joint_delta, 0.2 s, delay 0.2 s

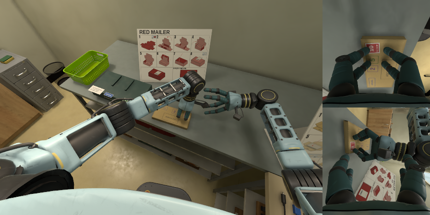R joints 30 30 -21 71 109 -84 -90, 519 -129 928, -1 96 -27, -8 27 96, 112, tips 18 -66 131, 19 66 131, -19 66 131, -19 -66 131. L joints 55 -6 -60 57 43 -97 42, 500 -35 831, -2 4 -100, -98 17 3, 28, tips 19 23 131, 19 -21 130, -19 -20 131, -19 20 131. Torso joints 705. Base. Head 10 54. Camera 126 11 1395, 57 11 -81, 18 -98 0

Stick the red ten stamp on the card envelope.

Rt500500500i500499500m500500499r500501500 L495508500525499488510501t500499500i500498500m500500499r500500500 B500500500
